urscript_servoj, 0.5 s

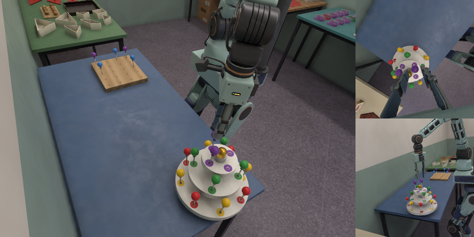R joints -72 19 -24 103 6 60 84, 315 355 275, 2 -4 -100, -61 -79 2, 40. Torso joints 381. Base. Camera 648 637 701, -40 -59 -70, -86 51 7
servoj([-1.2598, 0.3368, -0.4179, 1.8053, 0.1124, 1.0453, 1.4621])
rq_move(180)
set_torso([0.381])
set_base([0.000, 0.000, 0.0000])

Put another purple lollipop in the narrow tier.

servoj([-1.1430, 0.1773, -0.4740, 1.8908, 0.0538, 1.0979, 1.3086])
